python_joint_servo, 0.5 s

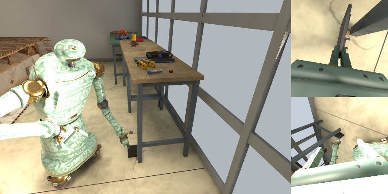R joints 73 85 -70 143 -114 45 68, 445 -198 623, 20 60 -77, -37 -68 -63, 100. L joints 25 5 2 41 -17 -25 68, 398 352 137, 27 25 -93, 67 -75 -1, 8. Torso joints 20. Base. Camera 1132 -686 1281, -43 79 -44, 87 49 2
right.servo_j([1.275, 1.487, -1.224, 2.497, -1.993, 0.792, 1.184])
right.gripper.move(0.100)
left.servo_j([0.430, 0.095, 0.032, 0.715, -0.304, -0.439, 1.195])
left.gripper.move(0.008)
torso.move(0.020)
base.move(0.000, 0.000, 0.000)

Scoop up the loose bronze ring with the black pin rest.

left.servo_j([0.420, 0.095, 0.026, 0.738, -0.287, -0.439, 1.184])
left.gripper.move(0.000)
